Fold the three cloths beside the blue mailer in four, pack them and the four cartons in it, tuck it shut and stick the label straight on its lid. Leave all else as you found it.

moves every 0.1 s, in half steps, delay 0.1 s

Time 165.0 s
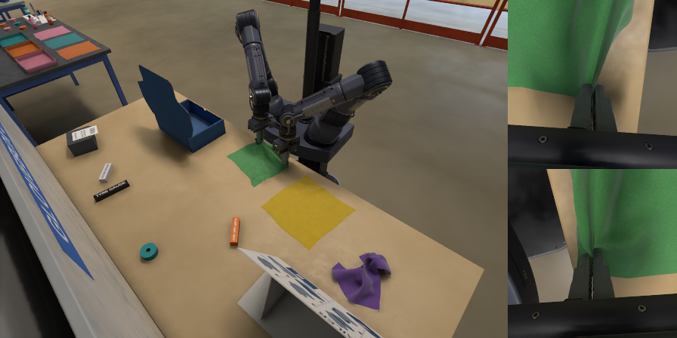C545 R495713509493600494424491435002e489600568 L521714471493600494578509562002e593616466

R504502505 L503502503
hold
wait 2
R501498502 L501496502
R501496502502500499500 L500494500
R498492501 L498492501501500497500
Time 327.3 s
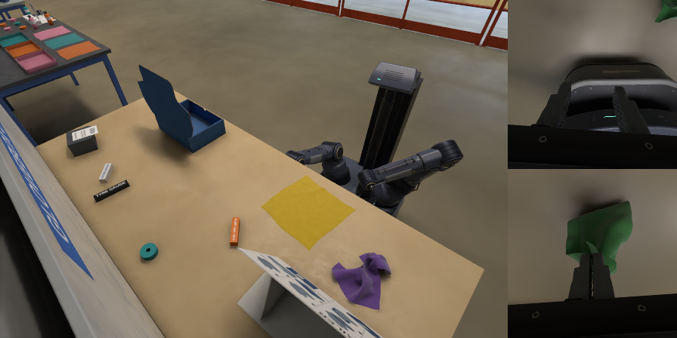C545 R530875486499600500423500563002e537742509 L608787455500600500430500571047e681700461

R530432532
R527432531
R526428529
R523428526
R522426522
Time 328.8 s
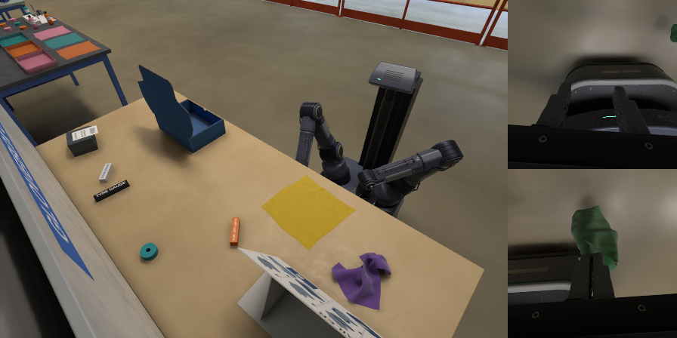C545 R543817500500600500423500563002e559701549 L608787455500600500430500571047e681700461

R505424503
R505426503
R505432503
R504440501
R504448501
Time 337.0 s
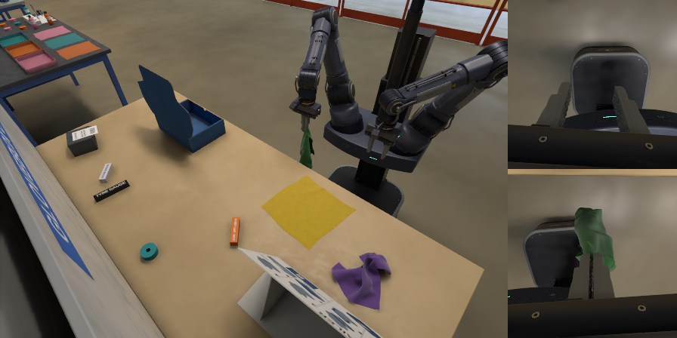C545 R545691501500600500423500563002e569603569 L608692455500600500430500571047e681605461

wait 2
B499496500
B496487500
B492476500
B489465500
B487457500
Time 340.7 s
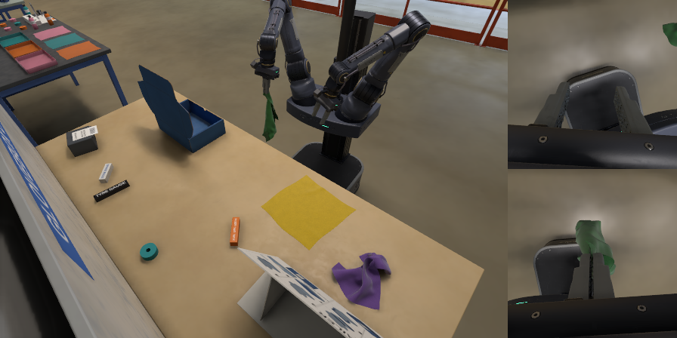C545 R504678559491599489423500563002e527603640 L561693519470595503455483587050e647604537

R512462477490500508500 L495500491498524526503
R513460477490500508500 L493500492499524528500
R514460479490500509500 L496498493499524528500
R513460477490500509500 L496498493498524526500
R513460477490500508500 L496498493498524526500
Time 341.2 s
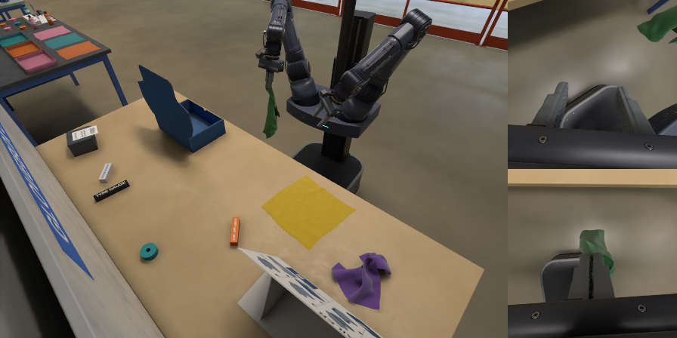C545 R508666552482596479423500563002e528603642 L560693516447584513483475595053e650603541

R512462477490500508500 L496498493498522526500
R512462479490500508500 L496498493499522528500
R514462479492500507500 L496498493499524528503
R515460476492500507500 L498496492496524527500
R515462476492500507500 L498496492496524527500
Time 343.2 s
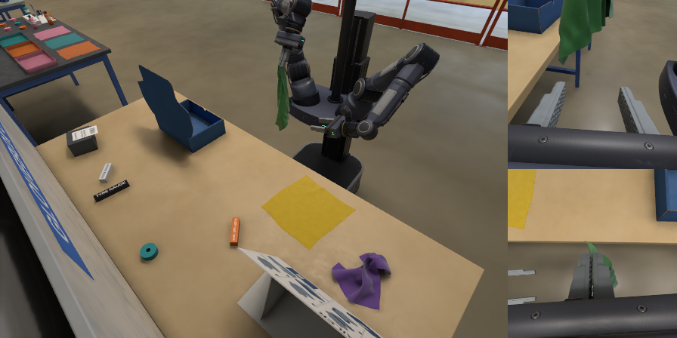C545 R520633530464582456423500563002e528601631 L557691509425526561563500578059e648622506

L499498503
hold
hold
hold
hold
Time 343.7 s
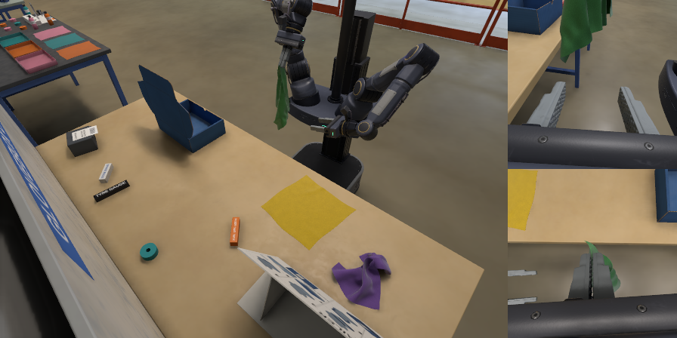C545 R521633530464582456423500563002e528601631 L557691509425526561564500577059e648622506

hold
R499498504
hold
hold
hold
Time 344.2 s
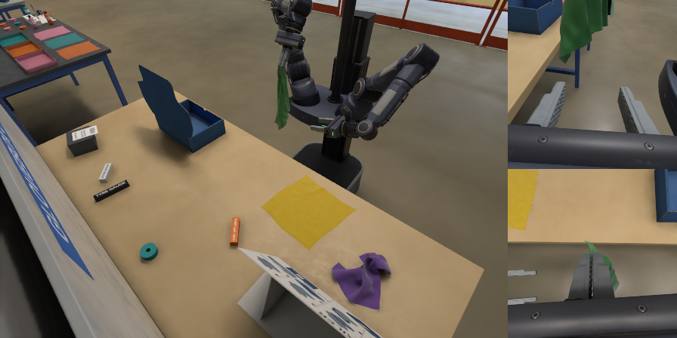C545 R520632530464582456423500563002e528601631 L557691509425526561564500577059e648622506

hold
hold
hold
hold
hold
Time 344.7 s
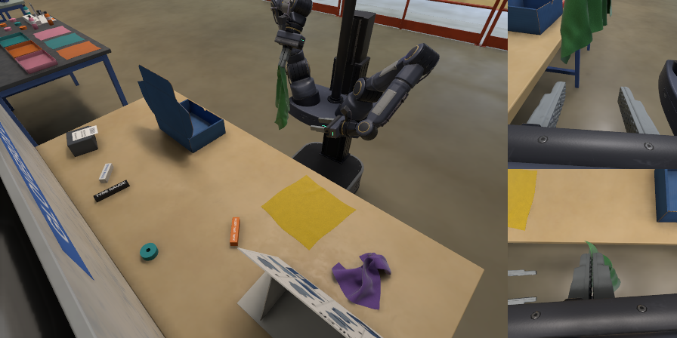C545 R520632530464582456423500563002e528601631 L557691509425526561564500577059e648622506

hold
hold
hold
hold
hold
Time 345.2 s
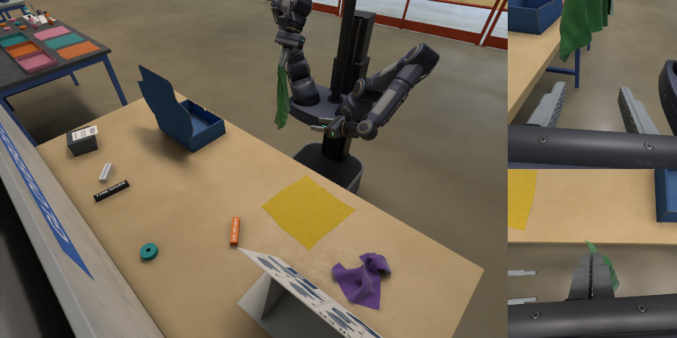C545 R520632530464582456423500563002e528601631 L557691509425526561564500577059e648622506

hold
hold
hold
hold
hold
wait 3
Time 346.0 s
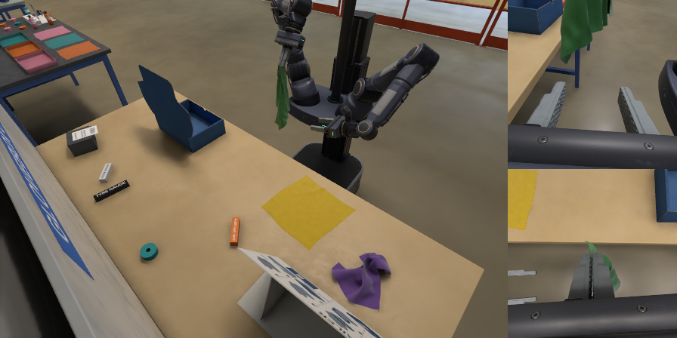C545 R520632530464582456423500563002e528601631 L557691509425526561564500577059e648622506

hold
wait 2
L499498504
R501500502500496500500
R501500502500492500500 L497498505501500502500
R499498503500488500500 L496496506
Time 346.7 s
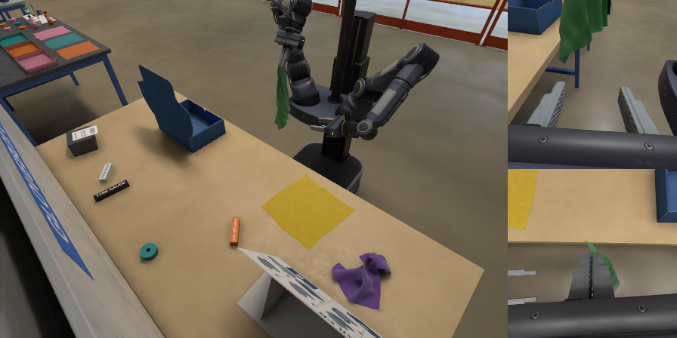C545 R520633530464582455422500562002e528601631 L557691509425526561564500577059e648622506

R499498503500484500500 L494496506
R501500504500478500500 L492494509503500501496
R501500504498474501500 L491494511
R499498503498472501500 L489494512501500504494
R499498503500470500500 L489494510501500504500
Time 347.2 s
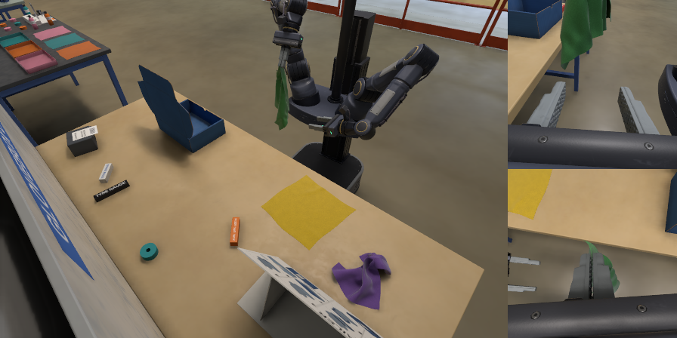C545 R520633530473582449412500548002e528602636 L555690511425524562564500577059e647622505

R501498502500470500500 L489494510503500503500
R501498502500468500500 L489494512
R501498502500468500500 L489492512503500503496
R501498504500470500500 L489492512
R501498504500468500500 L489494512501500504500
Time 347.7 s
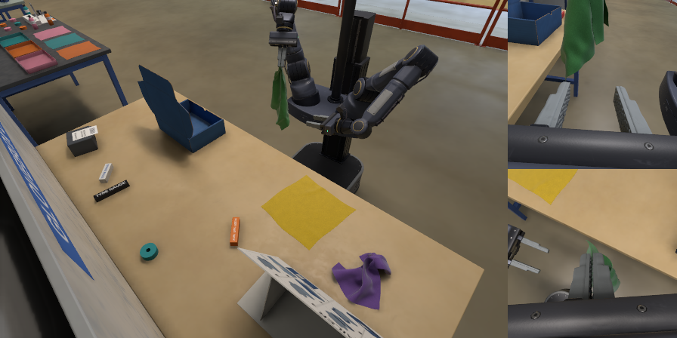C545 R520633530488582444402500521002e527602639 L552688513424520562564500577049e647623504

R501498502500468500500 L489494512501500504500
R503498501500470500500 L489494510503500503496
R503500501500470500500 L490492509
R501500504500468500500 L491492511501500502500
R501498504500470500500 L489494512501498504500
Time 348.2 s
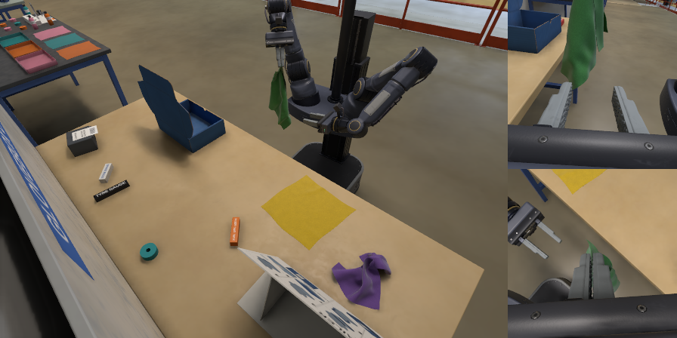C545 R520633530507582443401500488002e527602639 L549687516424517563564500577045e646624503

R503498501500470500500 L489494512503498503496
R501500502500468500500 L490494509503500503500
R501500502500468500500 L489494510
R501498502500470500500 L489492512501500504500
R501498502500470500500 L489492512503500503496
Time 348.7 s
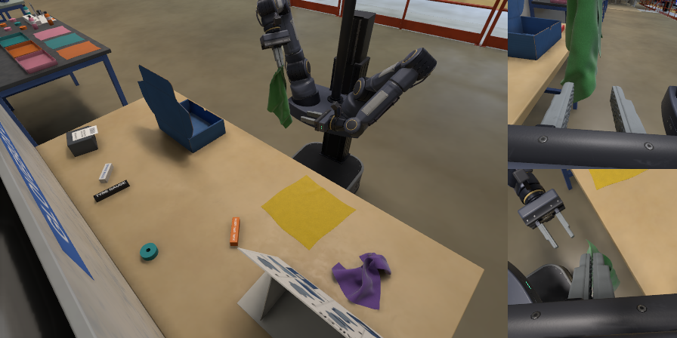C545 R520632530521582447408500462002e525603635 L546686519423514563563500577041e645625502

R501498502500470500500 L490494509503500503500
R501500502500470500500 L490494509
R501500502500472500500 L490494509501500502500
R501500502500476500500 L492494509501500502497
R501498502499482498500 L494496508503500501500
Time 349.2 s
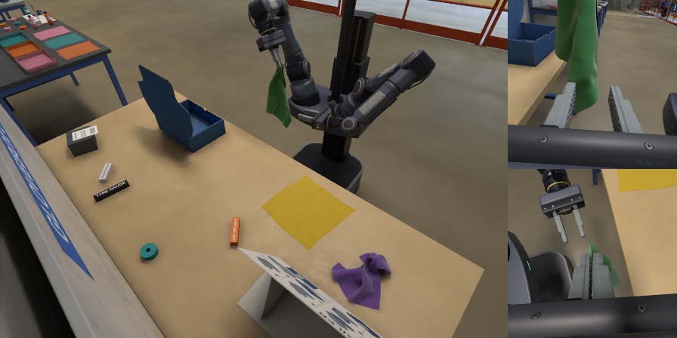C545 R520633530535582455422500438002e522603629 L543684521423511563563500577037e644625501

R501498504500486500500 L496496508503500501500
R501498504500490500500
R503500501500494500500 L499498503
hold
R501498502
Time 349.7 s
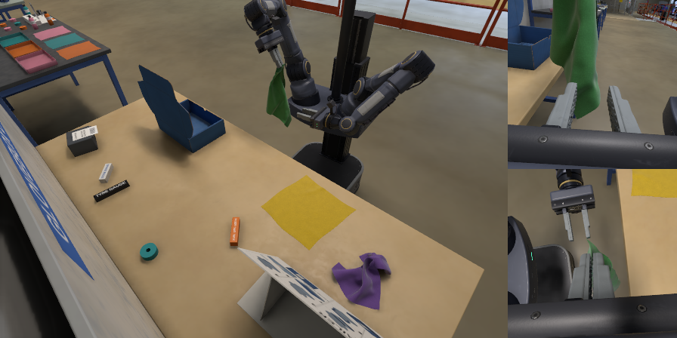C545 R520633530541582460430500429002e520604626 L542683522423509563563500577034e643626500

hold
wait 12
R501500502500502500500 L501498504
R501500502500506500500 L502498506
R501498504500510500500 L501498508
R503498503498514501500 L501498510500500500503
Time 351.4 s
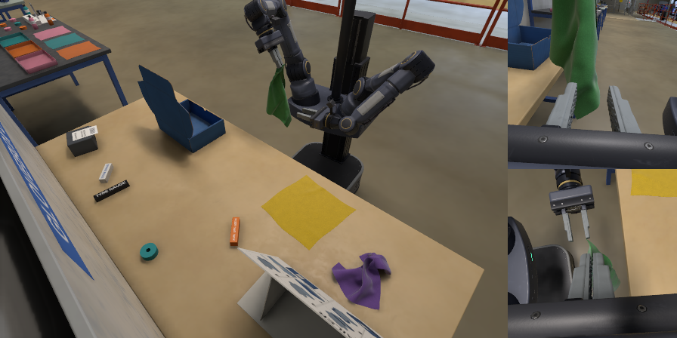C545 R520633530540582459428500430002e520604626 L542683522423509563563500577034e643626501

R503498501500518500500 L502498512
R501498502500520500500 L504498511
R501500502500522500500 L504498511
R501498502500520500500 L502498512499500503500
R501498502500520500500 L502498512
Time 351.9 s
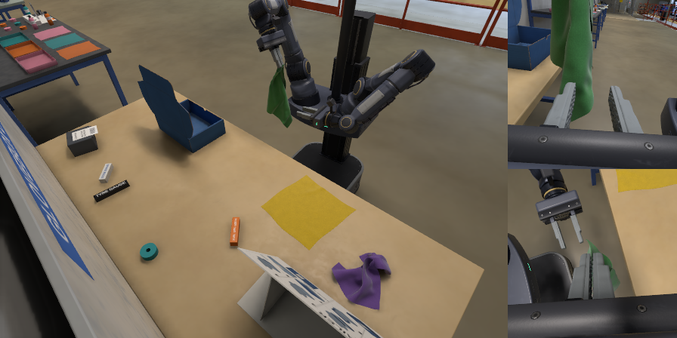C545 R521633530532582453418500443002e523603631 L542683525423509563563499577037e644625501

R501500502500520500500 L501498510500500500500
R501498504498520501500 L502498512
R501498502498520501500 L502498512500500500503
R499498503500520500500 L504498511
R499498503500518500500 L503498510
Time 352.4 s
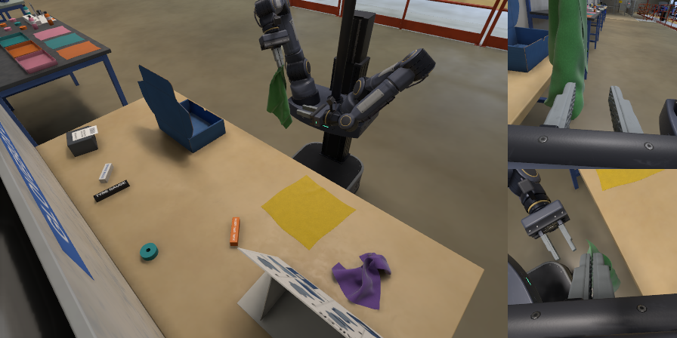C545 R521632530523582447408500460002e525603635 L542683528423508563563500577037e644625502

R501500502500512500500
R503498503500508500500 L500498506
hold
hold
R501500502
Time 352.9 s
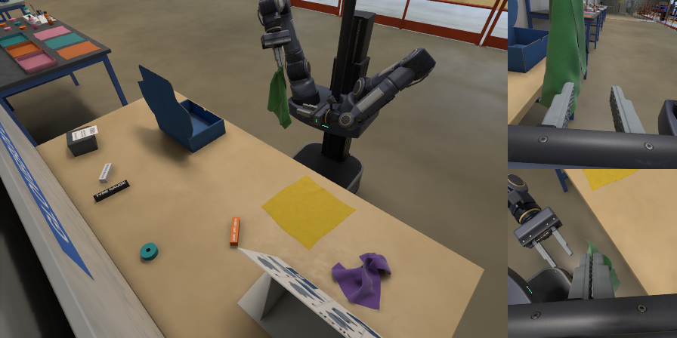C545 R520632530517582445405500470002e526602637 L542683529423508563563500577040e644624502

hold
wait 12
L499500503
L496504506
L494506506
L490506508
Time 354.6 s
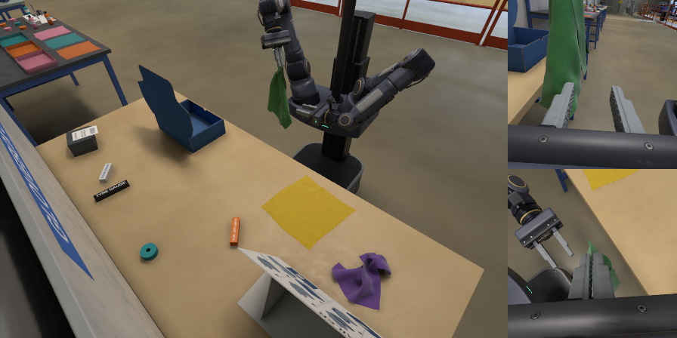C545 R520632530517582445405500470002e526602637 L542684530423508563563500577040e643625501

L489506510
L487506511
L487506511
L484506509
L484504509
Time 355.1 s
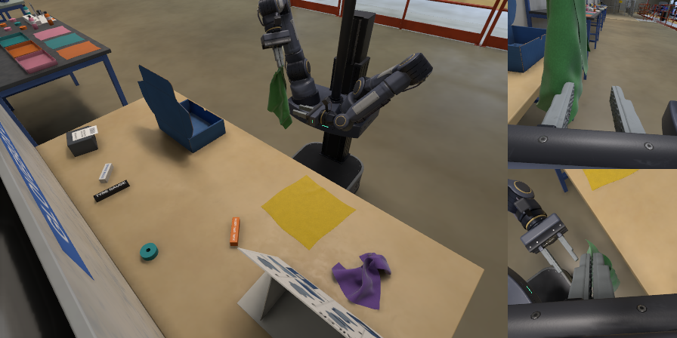C545 R520632530517582445405500470002e526602637 L538685532423508563563500577040e641627499

L484502509
L484500509
L483500512499502498500
L483500512
L482500510
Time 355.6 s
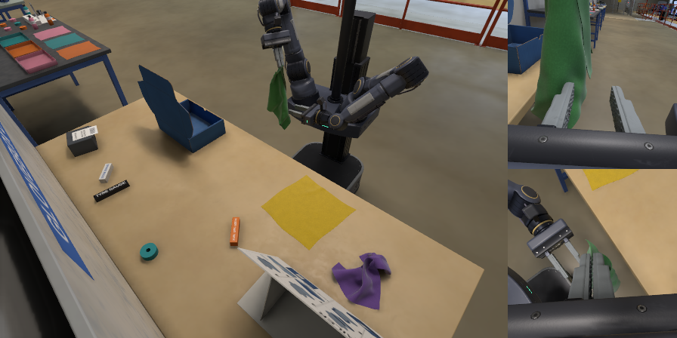C545 R520632530517582445405500470002e526602637 L533686534424509564564500577040e638629497

L484498507
L488498502
L490498495
L489500491
L488500489
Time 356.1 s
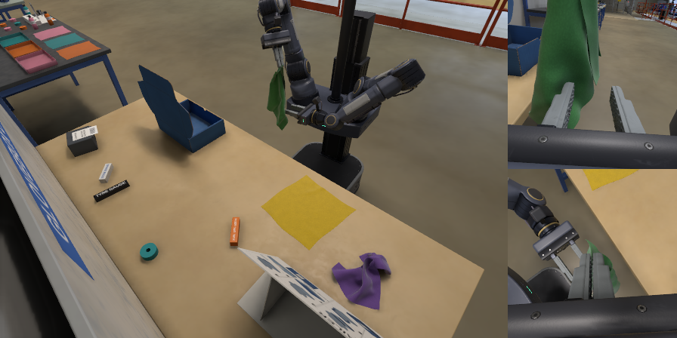C545 R520632530517582445405500470002e526602637 L529686534424509564564500577040e634631495

L491498490
L493498492
L494498496
L497498497
hold
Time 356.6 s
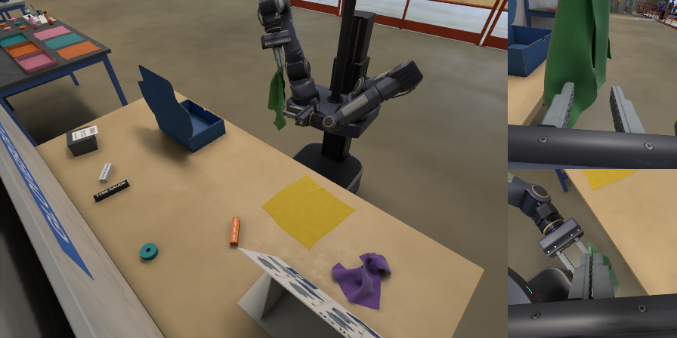C545 R520633530517582445405500470002e526602637 L527686532424509564564500577040e633632494

hold
L501500502
hold
hold
hold
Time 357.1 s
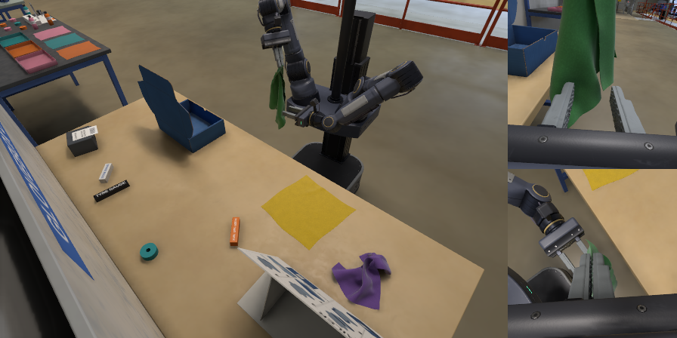C545 R520632530517582445405500470002e526602637 L527686532424509564564500577040e633632494

hold
hold
hold
hold
hold
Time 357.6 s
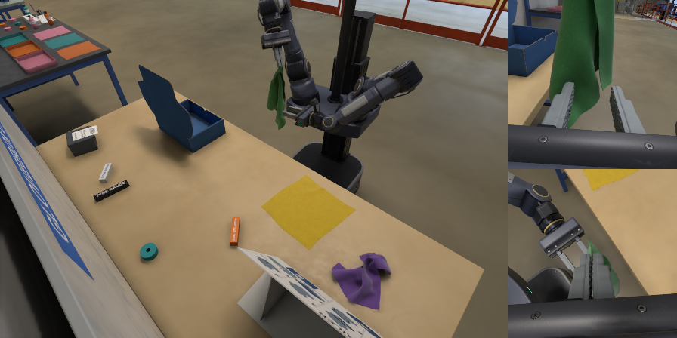C545 R520632530517582445405500470002e526602637 L527686532424509564564500577040e633632494

hold
hold
hold
hold
hold
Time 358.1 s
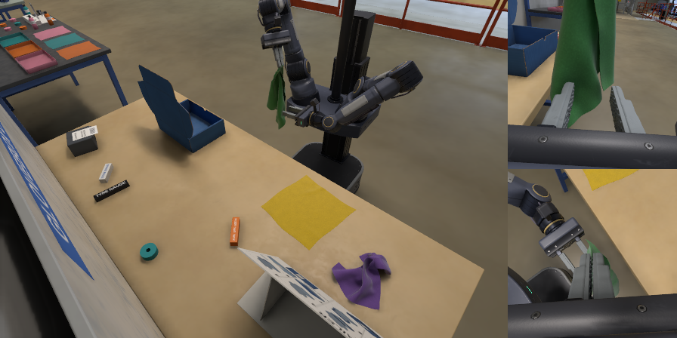C545 R520632530517582445405500470002e526602637 L527686532424509564564500577040e633632494

hold
hold
hold
hold
hold
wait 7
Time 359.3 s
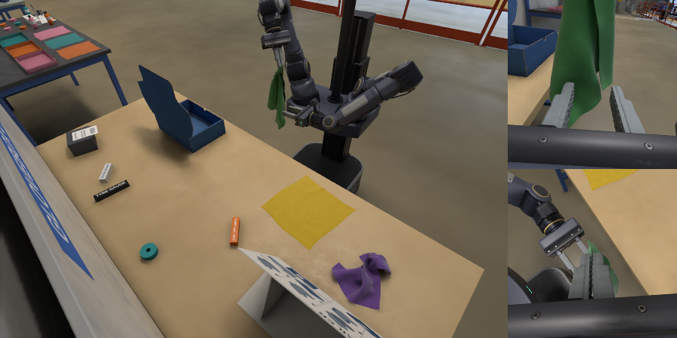C545 R520632530517582445405500470002e526602637 L527686532424509564564500577040e633632494

hold
hold
hold
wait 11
L503498501
L503496503
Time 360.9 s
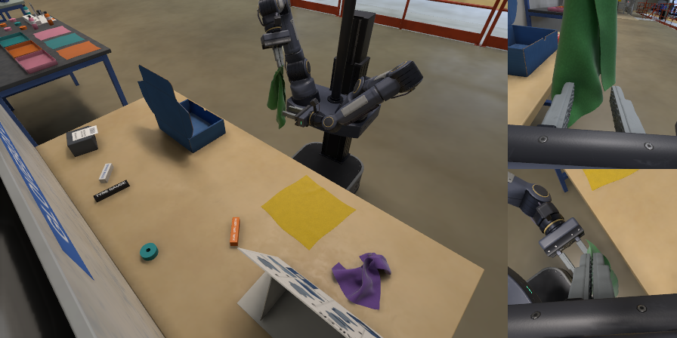C545 R520633530517582445405500470002e526602637 L527686532424509564564500577040e633632494

L504496505
L506496506
L509494510501498502500
L510494511
L508494510
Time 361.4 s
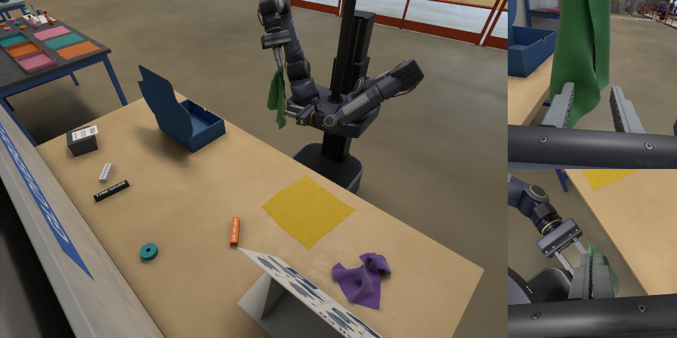C545 R520633530517582445405500470002e526602637 L528685533423509563564500577040e634631495

L508494510
L507494508
L506496506
L502498508
L501498508
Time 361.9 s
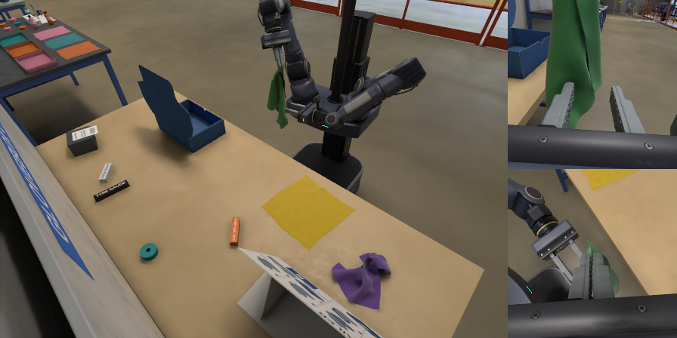C545 R520632530517582445405500470002e526602637 L530684535423508563563500577040e636630496

L497498509
L494500513
L490500514
L489498512
L490498509
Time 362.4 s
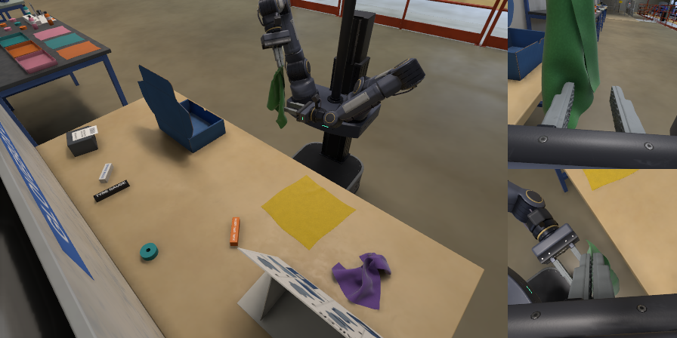C545 R520633530517582445405500470002e526602637 L528684538423508563563500577040e634630495

L492500509
L492500509
L490498509
L490498508
L492498507
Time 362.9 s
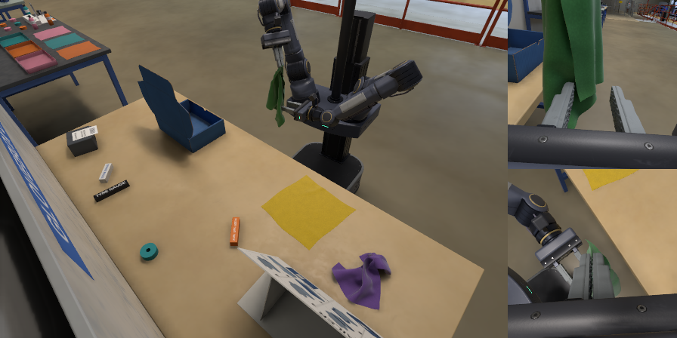C545 R520632530517582445405500470002e526602637 L526684539423508563563500577040e632631494

L494498506
L496498506
L497500503
hold
hold
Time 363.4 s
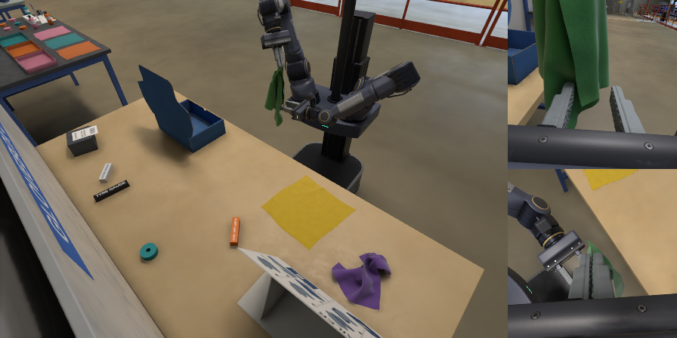C545 R520632530517582445405500470002e526602637 L524684541423508563563500577040e630632494

L501498502
hold
hold
hold
hold
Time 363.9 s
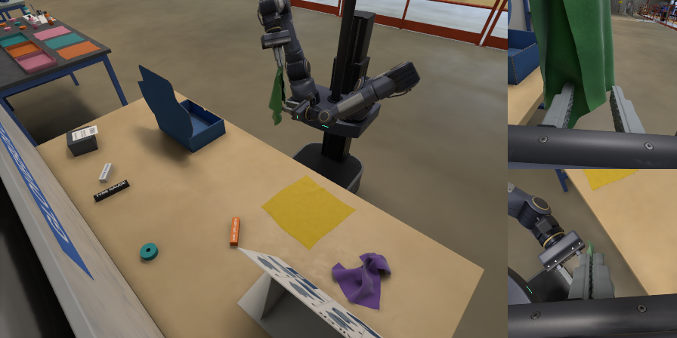C545 R520632530517582445405500470002e526602637 L523684541423508563563500577040e630632494

hold
hold
hold
hold
hold
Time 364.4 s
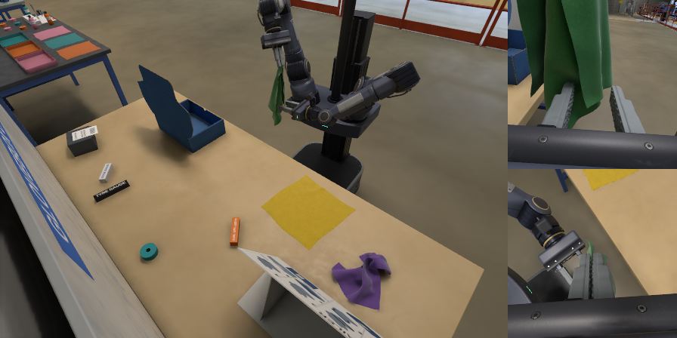C545 R520632530517582445405500470002e526602637 L523684541423508563563500577040e630632494

hold
hold
hold
hold
hold
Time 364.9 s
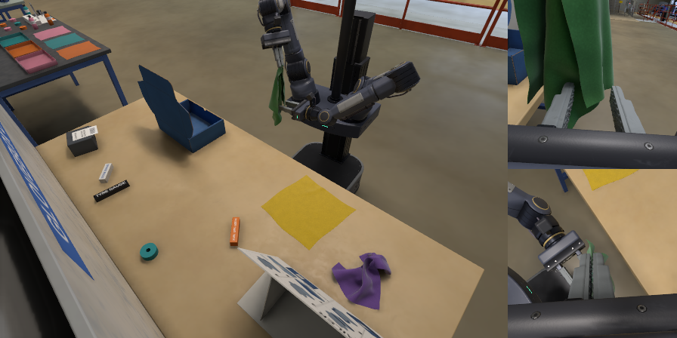C545 R520632530517582445405500470002e526602637 L523684541423508563563500577040e630632494

hold
hold
hold
hold
hold
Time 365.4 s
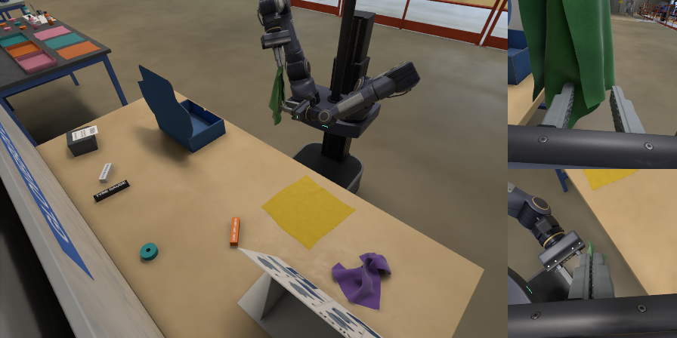C545 R520632530517582445405500470002e526602637 L523684541423508563563500577040e630632494

hold
hold
hold
hold
hold
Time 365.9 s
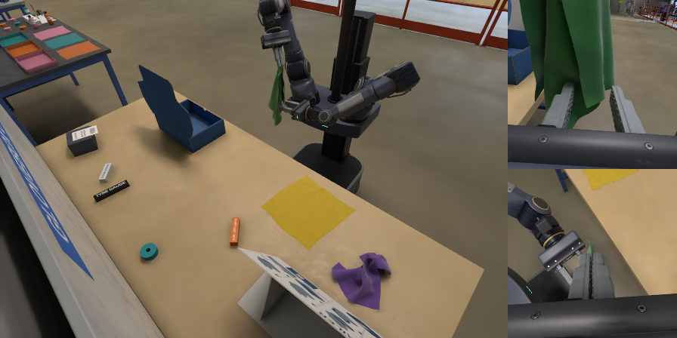C545 R520632530517582445405500470002e526602637 L523684541423508563563500577040e630632494

hold
hold
hold
hold
hold
hold
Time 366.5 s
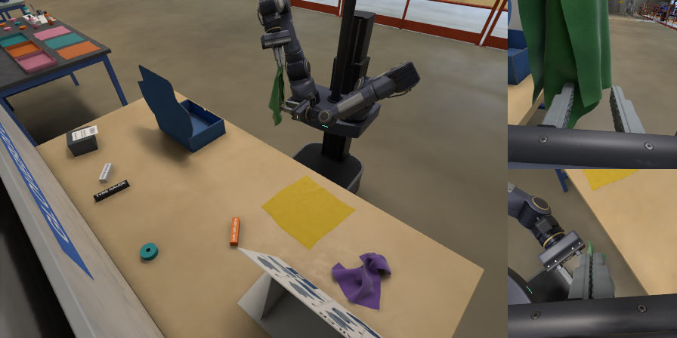C545 R520632530517582445405500470002e526602637 L523684541423508563563500577040e630632494

hold
hold
hold
hold
hold
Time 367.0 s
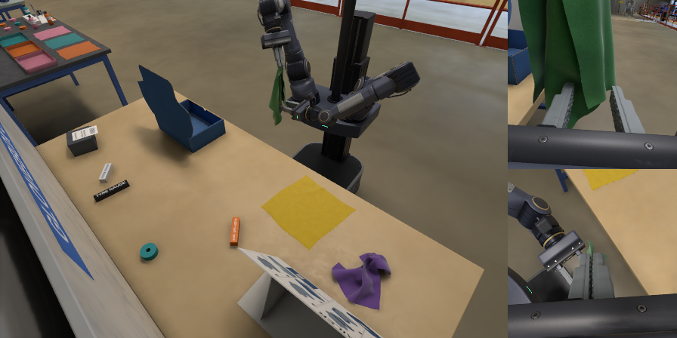C545 R520632530517582445405500470002e526602637 L523684541423508563563500577040e630632494

hold
hold
hold
hold
hold
L501498502498502501500
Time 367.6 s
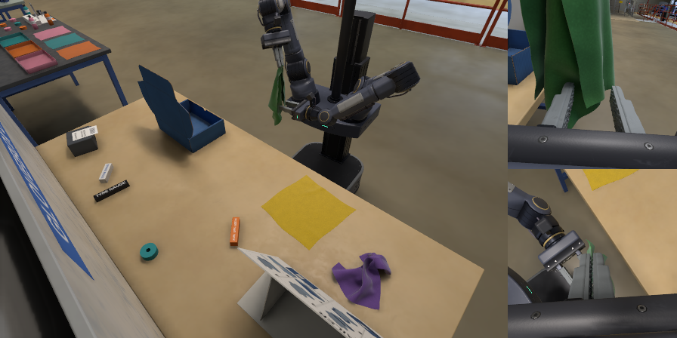C545 R520632530517582445405500470002e526602637 L523684541423508563563500577040e630632494

L503500503498506501500
L506500504500512500500
L506498504500516500500
L506500504500520500500
L506500506500522500500
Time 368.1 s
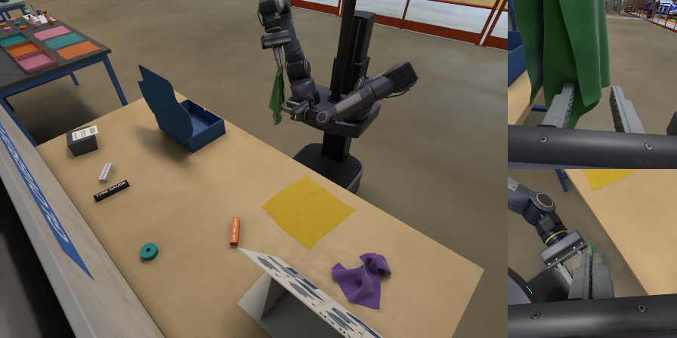C545 R520632530517582445405500470002e526602637 L524684541429509570571501571040e628632494

L506500506500522500500
L506498506500522500500
L506498506500520500500
L508498504500520500500
L508498504500520500500
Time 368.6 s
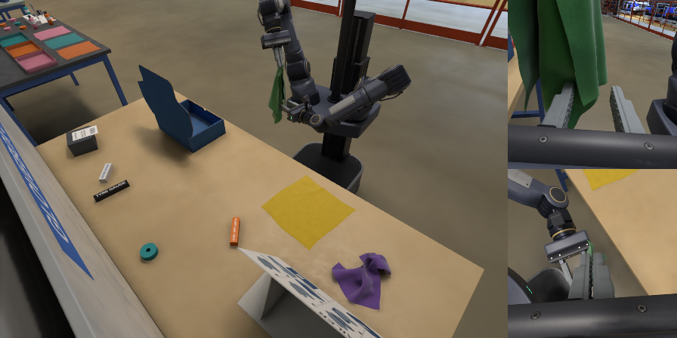C545 R520633530517582445405500470002e526602637 L526684542445509583583500555040e623634493

L506500504500518500500
L504500505500514500500
L503500503500510500492
L501498502
L498498501500500500484
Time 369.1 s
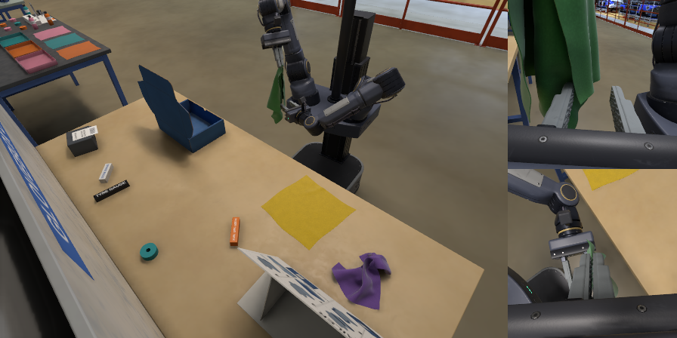C545 R520633530517582445405500470002e526602637 L527684543457509590590500543040e617636492

L498498501
L498498501500500500479
L498498501
L497498499500500500493
L497500499
